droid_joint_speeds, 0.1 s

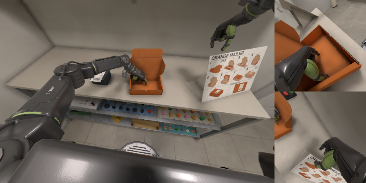R joints 103 35 -75 43 86 -91 -15, 618 -339 1168, -23 -11 -97, 89 38 -26, 28, tips 15 17 124, 15 77 125, 6 43 74, -10 40 66, -21 39 59. L joints 77 23 -93 61 116 -54 -61, 559 56 876, 0 0 -100, -8 100 0, 55, tips 16 0 124, 14 -95 125, 6 -44 73, -10 -41 65, -21 -39 59. Torso joints 453. Base. Head 8 54. Camera 94 9 1413, 59 8 -81, 14 -99 0

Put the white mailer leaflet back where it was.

[-0.22, 0.24, 0.04, 0.42, -0.01, 0.14, 0.15, 0.84, -0.010, -0.087, 0.010, -0.010, 0.086, 0.010, 0.000, 0.010, 0.020, 0.000, 0.000, 0.020, 0.000, 0.000, 0.020, 0.00, 0.00, 0.00, 0.00, 0.00, 0.00, 0.00, 0.44, 0.000, 0.000, 0.000, 0.000, 0.000, 0.000, 0.000, 0.000, 0.000, 0.000, 0.000, 0.000, 0.000, 0.000, 0.000, 0.000, 0.000, 0.000, 0.00, 0.00, 0.00]
